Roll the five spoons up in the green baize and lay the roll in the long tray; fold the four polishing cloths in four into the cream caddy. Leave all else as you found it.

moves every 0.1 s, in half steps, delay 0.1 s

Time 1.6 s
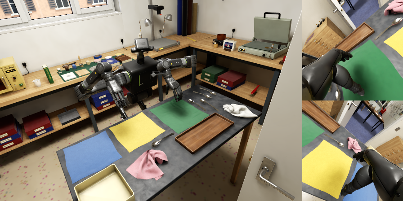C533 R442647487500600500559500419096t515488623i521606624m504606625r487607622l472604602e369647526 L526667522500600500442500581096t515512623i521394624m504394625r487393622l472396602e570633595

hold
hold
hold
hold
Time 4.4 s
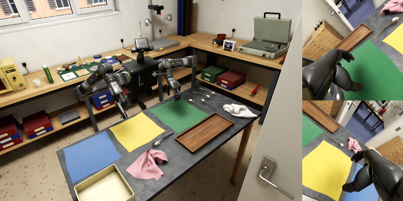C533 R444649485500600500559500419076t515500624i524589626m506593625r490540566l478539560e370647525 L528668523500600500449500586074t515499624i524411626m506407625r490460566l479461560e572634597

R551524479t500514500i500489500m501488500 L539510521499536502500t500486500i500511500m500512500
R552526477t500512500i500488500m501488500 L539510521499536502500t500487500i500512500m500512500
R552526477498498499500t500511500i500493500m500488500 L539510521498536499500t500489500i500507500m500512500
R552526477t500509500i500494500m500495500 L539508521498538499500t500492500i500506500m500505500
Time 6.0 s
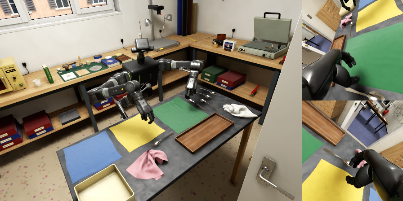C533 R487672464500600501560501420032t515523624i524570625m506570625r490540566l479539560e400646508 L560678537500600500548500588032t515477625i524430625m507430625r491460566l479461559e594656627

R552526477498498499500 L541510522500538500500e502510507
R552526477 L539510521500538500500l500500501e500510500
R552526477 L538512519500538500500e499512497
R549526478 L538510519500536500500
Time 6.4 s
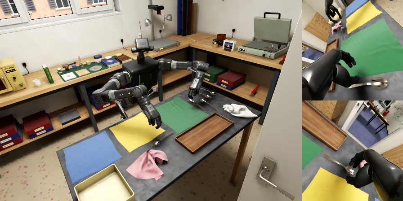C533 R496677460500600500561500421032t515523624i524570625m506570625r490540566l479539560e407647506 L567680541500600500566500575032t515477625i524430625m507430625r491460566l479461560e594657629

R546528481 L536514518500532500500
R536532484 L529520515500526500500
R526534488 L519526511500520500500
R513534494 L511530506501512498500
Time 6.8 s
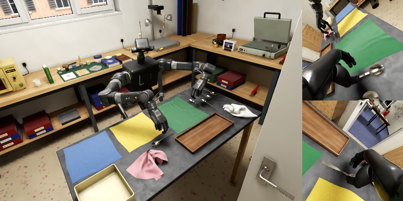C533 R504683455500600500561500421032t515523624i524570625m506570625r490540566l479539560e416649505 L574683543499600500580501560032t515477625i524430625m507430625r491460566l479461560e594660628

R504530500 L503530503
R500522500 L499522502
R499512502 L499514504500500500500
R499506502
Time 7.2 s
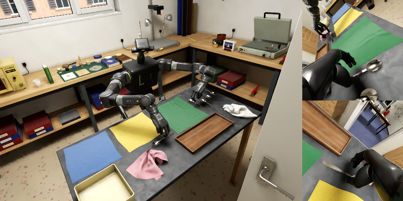C533 R505689455500600500561500421032t515523624i524570625m506570625r490540566l479539560e418652504 L575689544500600500582500557032t515477625i524430625m507430625r491460566l479461560e594662628

hold
hold
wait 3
R499494504 L499496502
hold
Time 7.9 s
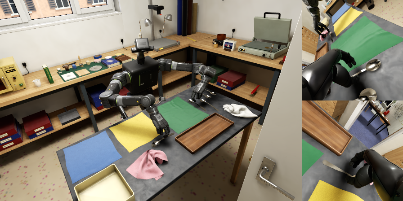C533 R505689455500600500561500421032t515523624i524570625m506570625r490540566l479539560e418653504 L575689544500600500582500557032t515477625i524430625m507430625r491460566l479461560e594663628

R499494504
L499496504
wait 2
R499498502t500504500i500496500m500496500 L499500502t500496499i500503500m500503500
R499504502t500509498i500496499m500496499r500500499l500500499 L499504502t500492498l500500499
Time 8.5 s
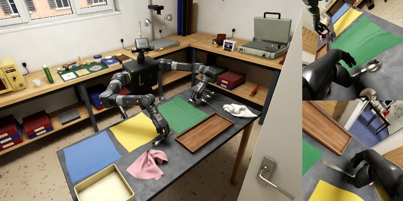C533 R505689455500600500561500421032t515523624i524570625m506570625r490540566l479539560e418652504 L575689544500600500582500557032t515477625i524430625m507430625r491460566l479461560e594663628

R499508502t500501500i500499500m500499500r499500500l500499500 L499508502t500499500i500500501m500500501
R499510502t500506499i500496499m500497499l500499500 L499510502t500499500i500501500m499501500
R497510501t502517495i499491498m499492497r500500498l500500498 L499510502t501485496i499509498m499508498r499500498l500499499
R497510503t500499500i500501500m500500501r500500501l500501500 L499510502t500501500i500502499m500501500r499500500l500500501
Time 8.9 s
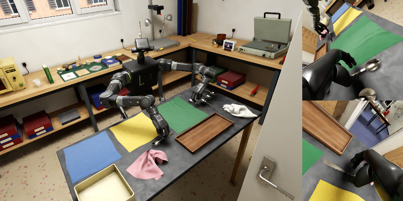C533 R505691455500600500561500421022t515529624i524566625m506566625r490540566l479539559e418653504 L575691544500600500582500557026t515473624i524432626m506432625r491460566l479461559e594664629

R499510504i500503501m500502501r500500501 L499510502t501490497i499507498m500505498r500500499l500500499
R499510502t499489503 L499510502t499508502i500496501m500497501r500500501l501500501
R499510502e500500500 L499510502
R499510502e500498500 L499508502
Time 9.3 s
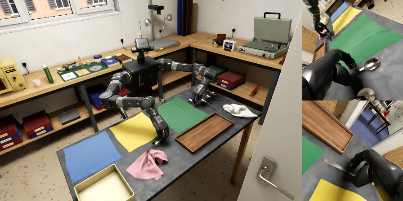C533 R505694455500600500561500421024t515528624i524567625m506566625r490540566l478540559e417654504 L575694544500600500582500557019t515469623i523435625m506435625r490460566l479461559e594665629

R499510502 L499508502
R499510502 L499508502
R499510502 L499510502
R499510502 L499510502
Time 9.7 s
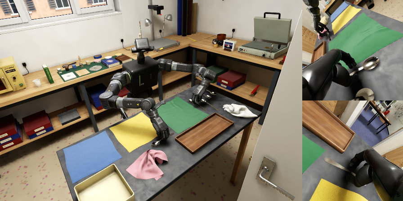C533 R505696455500600500561500421024t515527624i524567625m506566625r490540566l478540559e417654504 L575696544500600500582500557023t515472624i523434625m506434625r490460566l479461560e594666629

R499508502 L499508502
R499506502 L499506502
R499504502 L499504502
R499504502 L499504502
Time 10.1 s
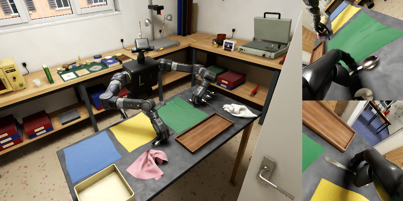C533 R505698455500600500561500421024t515527624i524567625m506566625r490540566l478540559e417655504 L575697544500600500582500557023t515472624i523434625m506434625r490460566l479461560e594667630

R499504502 L499504502
R499504502 L499504502
R499504502 L499504502
R499504504 L499504502
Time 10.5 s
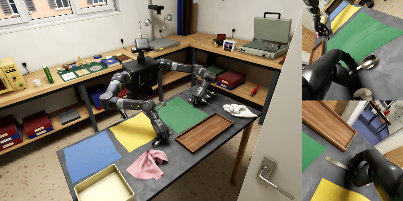C533 R505699455500600500561500421024t515527624i524567625m506566625r490540566l478540559e417656504 L575699544500600500582500557023t515472624i523434625m506434625r490460566l479461560e594668630

R499506504 L499504502
R499506502 L499504504
R499504502 L497506503
R499498502 L499496502
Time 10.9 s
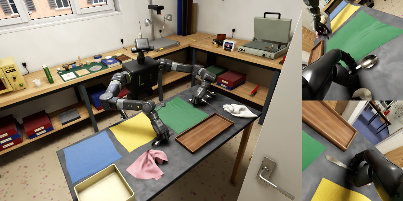C533 R505700455500600500561500421024t515527624i523567625m506566625r490540566l478540559e416656504 L575700544500600500582500557023t515472624i523434625m506434625r490460566l479461560e594668630

L500494500
hold
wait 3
R499494502t500504500i500496500m500497500 Lt500497500i500503500m500503500
R497492501t500505500i500495500m500495500 L499496502t500496500i500504500m500504500
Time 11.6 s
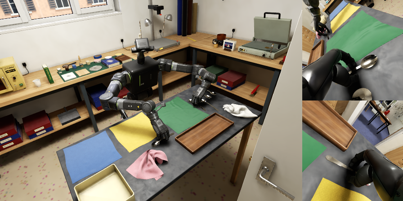C533 R505700455500600500561500421024t515527624i523566625m506566625r490540566l478540559e417657504 L575700544500600500582500557023t515472624i523434625m506434625r490460566l479461560e594668630

Rt500505500i500495500 Lt500496500i500505500m500504500
Rt500504500i500495500m500495500 Lt500496500i500505500m500504500
Rt500504500i500495500m500495500 Li500505500m500504500
Rt500504500i500495500m500495500 Lt500497500i500505500m500504500
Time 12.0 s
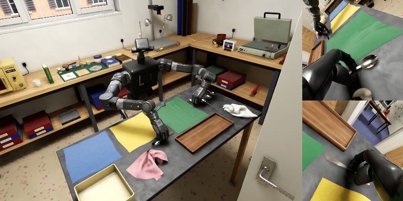C533 R505700455500600500561500421014t515533624i524561626m506561625r490540566l478540559e416656504 L575699544500600500582500557015t515468624i523439625m506438625r490460566l479461560e594668630

Rt500504500i500494500m500495500 Lt500497500i500505500m500504500
Rt500504500i500494500m500495500 Lt500497500i500505500m500504500
Rt500504500i500494500m500495500 Lt500497500i500505500m500504500
Rt500502499i500498499m500499499 Lt500496500m500505500
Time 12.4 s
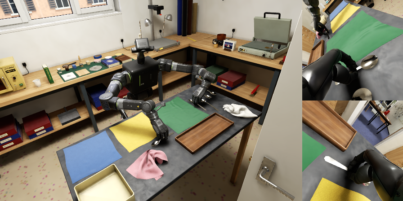C533 R505699455500600500561500421005t515536625i524555626m506556626r490540566l478540559e416656504 L575699544500600500582500557006t515465624i523444626m506443625r490460566l479461560e594668630

Rt501509497i499496498m500497498r500500499l501500499 Lt500501500i500500499m500505500
Rt501516494i498494496m499495496r500500497l501500497 Lt500497499i500503499m500501499
Rt502519493i498492496m499493496 Lt501490497i499506498m500503498r500500498l500500498
Rt501514495i498492497r500500497 Lt502483494i498509497m500504496r500500497
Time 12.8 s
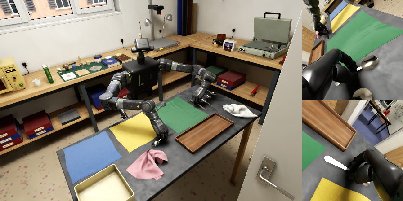C533 R505700455500600500561500421000t515539624i524553625m506553624r490540565l479540558e416656504 L575699544500600500582500557004t515466625i524446625m506447626r490460566l479461560e594668630

Rr500500497l501500498 Lt502482493i498509496m500506496l501500497
Rl501500498 Lt502485495i498508497m499506497r500500497l501500497
Rt500493502i500503501m501499502r500500503l500499503 Lr500500497
Rt500499500i500499499m501502501 Ll500500498
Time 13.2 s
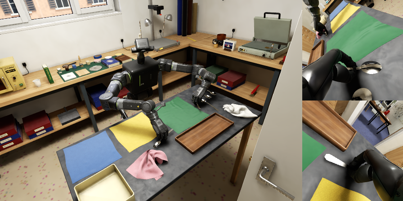C533 R505700455500600500561500421000t515544622i523551625m506551623r490540562l479540555e416656504 L575699544500600500582500557000t515457622i524450624m506449623r490460563l479461557e594668630

Rt501506498i499496498m500499499r500501501l500500501 Li498508497r500500497l500500498
R499496502t501506498i499497499m500501499l500501499 L497496501t501495498i499504499m500502499r500500499l500500499
R499492502t500496501i500506501m500507501r500500499l500501500 L497494501t500500499i500499500m501500500r500500501l500500501
Rt500485502i502514501m500515502r500500502l500500502 L499492502t500501500m500499500
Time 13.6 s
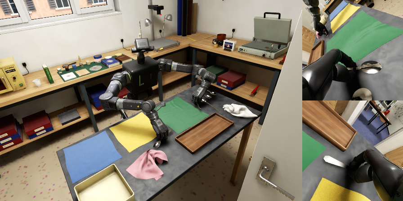C533 R505700455500600500561500421000t515543623i523552624m506552624r490540564l479539557e416656504 L575699544500600500582500557000t515457623i524450625m505449623r490460560l479461554e594668630

Rt500482502i502517501m500516502 Lt500502500i500497500m500497500
R499496502i500513500r500500502 L499496502t500509501i501490500m500491501r500500502l500500502
Rm500505500 Lt500516502i501486501m500485502r500500502
Lt500516501i500485500m501485501r500499503
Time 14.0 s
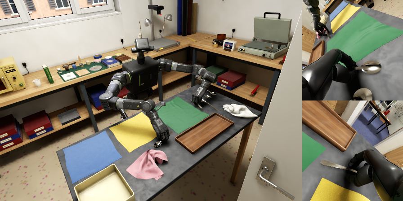C533 R505699455500600500561500421026t515527625i525568626m506568626r490540566l478539559e416656504 L575699544500600500582500557000t515460623i524446625m506446623r490460562l479461556e594668630

Lt500510501m501490501r500500502l500500502
Lr500500502
hold
Lr500500501l501500501
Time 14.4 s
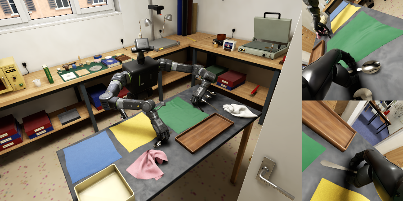C533 R505699455500600500561500421030t515525625i523569625m506569625r490540566l478539559e417656504 L575699544500600500582500557029t515475624i524431625m507431625r490460565l478461558e594668630

hold
hold
hold
hold
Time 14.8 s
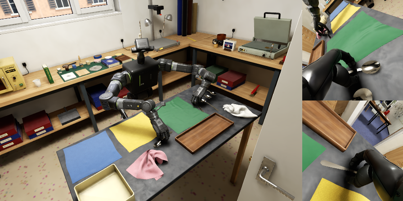C533 R505699455500600500561500421030t515524625i523569625m506569625r490540566l478539559e417656504 L575699544500600500582500557030t515476624i524431625m507431625r490460566l479461559e594668630

R499496502500498500500t500495500i500505500m500505500 L499496502500502500500t500505500i500495500m500494500
R497492501t500489500i500510500m500511500 L499492504500504500500t500511500i500489500m500489500
R496486499500496500500i500510500 L499486504498506499500
R494482493500494500500 L498484506498508499500
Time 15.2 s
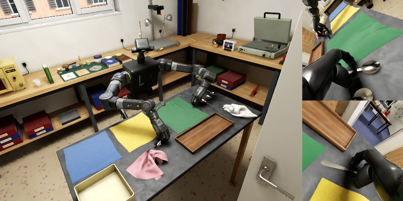C533 R505698455500600500562500421043t515518625i523576625m506576626r490540566l478539559e416656504 L575698544500600500583500555043t515482625i524424625m507424625r490460566l479461559e594668629

R488482487500490500500 L495484513500512500500
R484486481501488498500 L490486520500516500500
R478490474501488498500 L488490527500518500500
R473494470500488500500 L487494534500520500500
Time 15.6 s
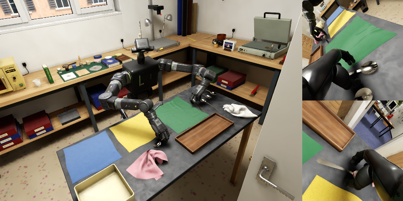C533 R503696452500600500567500426052t515514625i523580625m506580626r490540566l478539559e416655504 L574695547500600500588500548051t515486624i524420625m507420625r490460566l479461559e594667629

R471498470500488500500 L487498536500518500500
R474502473500488500500 L487500534500518500500
R480506480498492499500 L489506528500514500500
R486508486498494499500 L492510521502510501500
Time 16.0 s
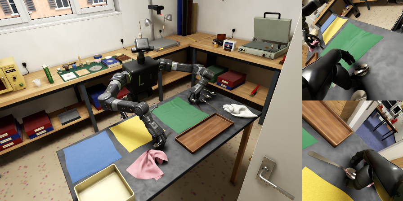C533 R497696445500600500573500432052t515514625i523580625m506580626r490540566l478539559e414657505 L572696553500600499593500536051t515487624i524420625m507420625r490460566l479461559e595668633

R492512493 L495512513
R497512497 L498512506500502500500
R497510501 L499510502
R499506502 L499506502
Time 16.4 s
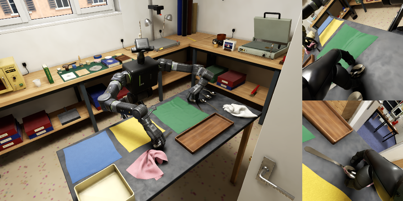C533 R496699444500600500574500433052t515514625i523580625m506580626r490540566l478539559e413658505 L571698555500600500594500533051t515487624i524420625m507420625r490460566l479461559e595669634

hold
hold
L499500502
hold
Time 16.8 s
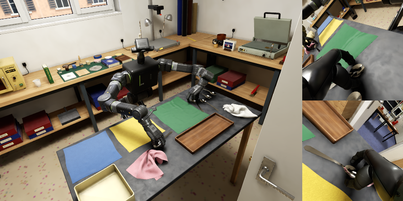C533 R496699444500600500574500433052t515514625i523580625m506580626r490540566l478539559e413658505 L571699555500600500594500534051t515487624i524420625m507420625r490460566l479461559e595669634

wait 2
Rt500505500i500497500m500497500 Lt500496500i500503500m500503500
Rt500507500i500492500m500491500 Lt500491500i500508500m500509500
Rt500507500i500488500m500488500 Lt500488500i500512500m500512500
Rt500505500i500493500m500495500 Lt500496500i500502500m500502500
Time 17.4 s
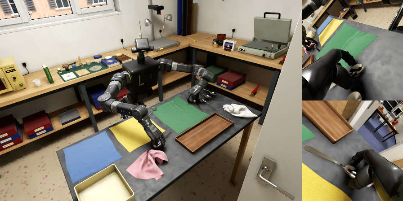C533 R496699444500600500574500433045t515517625i523577625m506577626r490540566l478539559e413658505 L571699555500600500594500534045t515483625i524423625m507423625r490460566l479461559e595669634

Rt500504500i500496500m500495500 Li500501500m500501500
Rt500504500i500498500 Lt500500499i500501500m500501500
Rt500503499i500499500m500497499 Lt501493499i499505500m499506499r500500499l500500499
Rt500508498i500497499m500495498r500500498l501500498 Lt501487498i499507499m499508498r500500497l500500497
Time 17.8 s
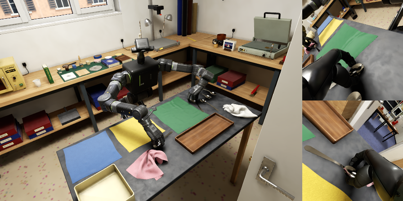C533 R496699444500600500574500433033t515522625i523569625m506570626r490540566l478539559e413658505 L571699555500600500594500534036t515479624i524428625m507428625r490460566l479461559e595669634

Rt501514496i499494498m500493497r500500497 Lt500497500i500501500m500502500r500500501l500500501
Rl501500497 Lt500499500i500502500m500502500r500500501l500500501
Ri500495500m500494499r500500497 Lt500496499i500504499m500503499r500499499l500499500
Rt501510498i500496500m500494499r500500497l501500498 Lt500493499i500506499r500500497l500500497
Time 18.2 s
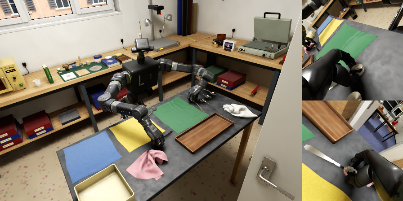C533 R496699444500600500574500433024t515527623i523566624m506567624r490540564l479539557e413658505 L571699555500600500594500534025t515472624i523431625m506433625r490460566l479461559e595669634

Rl500500498 Lt499503501i500499500m500498501r500500501l500500501
Rt501512498i499495499m499493498r500500497l500500498 Ll500500502
Rt500509498l500500498 Lt499507501r500500502l500500502
Rt500506499i500498500m500496499r500501497l500501498 Lt500502500
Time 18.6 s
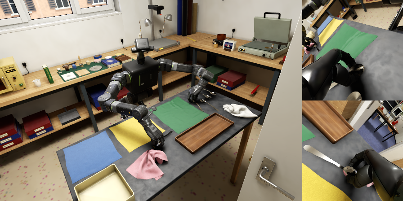C533 R496699444500600500574500433024t515527624i523565625m506566625r490540561l479540555e413658505 L571699555500600500594500534024t515472624i523433625m506434625r490460565l479461559e595669634

Rt500504499i500499500m500497500l500501498
Rt500503499i500501500m500499500
Rt500502500r500501500l500500501
Ri500502500m500502500r500501502
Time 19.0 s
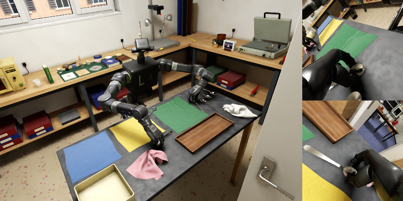C533 R496699444500600500574500433021t515529623i523564625m506564625r490541558l478540552e413658505 L571699555500600500594500534027t515475624i523432625m506433626r490460566l478461559e595669634

Rt500497501i501503501m500504501r500499505l500499504
hold
Rm500502500r500499503
Rr500500502l500500502
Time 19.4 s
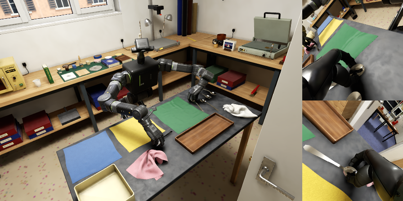C533 R496699444500600500574500433026t515527624i524567626m506568626r490540562l478540556e413658505 L571699555500600500594500534027t515474624i523432625m506433626r490460566l478461559e595669634

Rt500501500i500498500m500498500r500500504l501500503 Lt500499500m500502500
Rt500505500i500494500m500495500 Lt500495500i500504500m500505500
Ri500493500 Lm500506500
Rt500505500i500493500m500495500 Lt500495500i500504500m500506500
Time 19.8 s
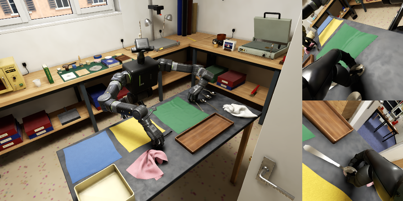C533 R496699444500600500574500433019t515529624i524563626m506564625r490540566l479539559e413658505 L571699555500600500594500534020t515471624i523435625m506436626r490460566l478461559e595669634

Rt500504500i500493500m500495500 Lt500496500i500504500m500506499
Rt500505500i500493500m500495500 Lt500496500i500504500m500506499
Rt500504500i499493499m500495500 Lt500496500i500504500m500506500
Rt500504500i499493499m500495500 Lt500496500i500504500
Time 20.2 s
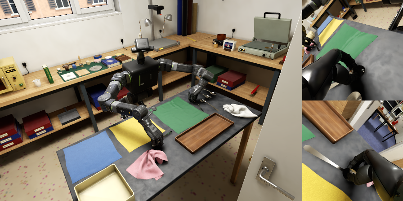C533 R496699444500600500574500433008t515534624i524555626m506559625r490540566l479539559e413658505 L571699555500600500594500534010t515466624i523439625m506443625r490460566l478461559e595669634

Rt500505500m500495500 Lt500496500i500504500m500505500
Rt500505500m500495500 Lt500496500i500504500m500505500
Rt500506500i500500499m500495500 Lt500495500i500505500
Rt500503499i500498499m500499499 Lt500495500i500505500m500500499
